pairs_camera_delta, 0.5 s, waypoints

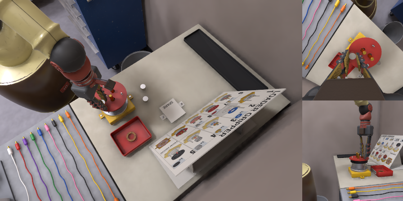R -185 6 703, 6 42 91, 23 -89 39, 22. Base. Camera 784, -5 -41 -91

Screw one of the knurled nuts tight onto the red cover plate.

position x=+1 y=+1 z=+2 rotation rx=+0.0 ry=+0.7 rz=+1.5 grip=+15 | base forward=+0 left=+0 turn_left=+0.0
